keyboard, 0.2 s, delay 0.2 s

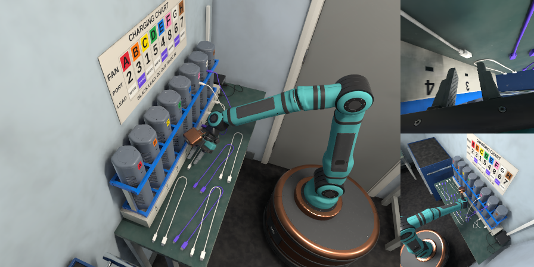R -37 1009 716, -55 64 -53, 73 7 -68, 31. Camera 1833, 0 75 66, 100 0 0

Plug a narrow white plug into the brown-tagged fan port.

> a4 f9 s2 q1
